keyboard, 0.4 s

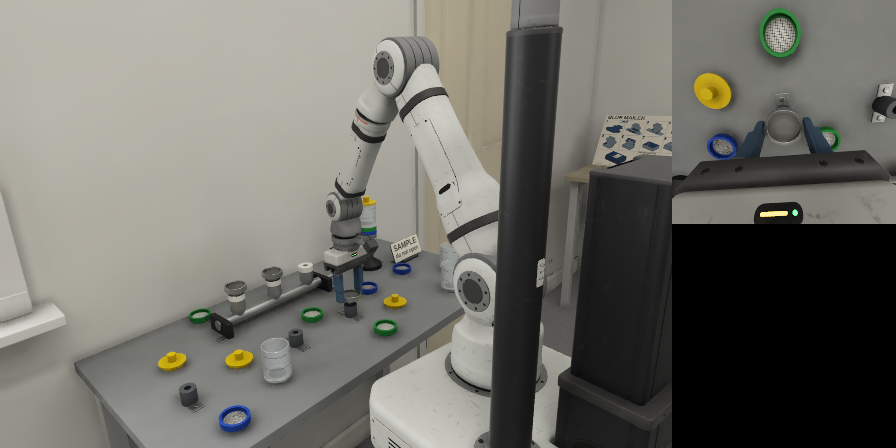R 2 525 1089, 0 100 -1, -72 0 -69, 53. Base. Camera 585, -2 30 95, 100 6 0

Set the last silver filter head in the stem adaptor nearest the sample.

> a14 r43 w17 x10
